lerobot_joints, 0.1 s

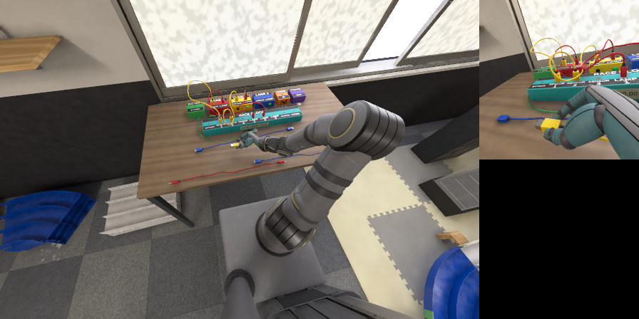R joints 60 27 39 136 94 44 -88, 433 59 58, 4 85 -52, 100 -5 -1, 4, tips 13 28 104, 13 51 105, 5 38 53. Torso joints 467. Base. Camera 7 144 625, 52 -11 -85, -21 -98 0
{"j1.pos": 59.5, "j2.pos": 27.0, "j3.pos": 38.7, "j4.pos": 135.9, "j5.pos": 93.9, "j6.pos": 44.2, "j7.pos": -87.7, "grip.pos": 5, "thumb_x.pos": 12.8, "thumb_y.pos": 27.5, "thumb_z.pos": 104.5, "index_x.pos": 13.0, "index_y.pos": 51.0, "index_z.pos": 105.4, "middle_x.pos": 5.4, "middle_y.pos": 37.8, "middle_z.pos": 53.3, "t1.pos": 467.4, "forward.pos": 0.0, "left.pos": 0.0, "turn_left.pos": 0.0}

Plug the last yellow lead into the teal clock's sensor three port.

{"j1.pos": 59.5, "j2.pos": 27.2, "j3.pos": 38.6, "j4.pos": 135.8, "j5.pos": 93.9, "j6.pos": 44.2, "j7.pos": -87.7, "grip.pos": 0, "thumb_x.pos": 12.9, "thumb_y.pos": 34.6, "thumb_z.pos": 102.7, "index_x.pos": 13.9, "index_y.pos": 43.0, "index_z.pos": 103.3, "middle_x.pos": 5.3, "middle_y.pos": 37.9, "middle_z.pos": 52.9, "t1.pos": 467.4, "forward.pos": 0.0, "left.pos": 0.1, "turn_left.pos": 0.0}
